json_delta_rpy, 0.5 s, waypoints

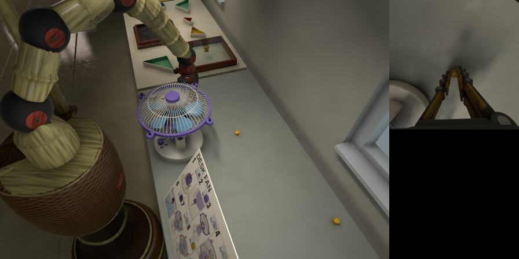R 418 484 787, 0 0 -100, 64 77 0, 17. Base. Camera 569 -473 1684, -9 66 -75, 99 9 -5

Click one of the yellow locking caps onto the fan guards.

{"arm": {"position": {"x": -18.7, "y": -17.8, "z": 195.3}, "rotation": {"roll": -0.1, "pitch": -0.1, "yaw": 3.9}, "grip": 0.05}}
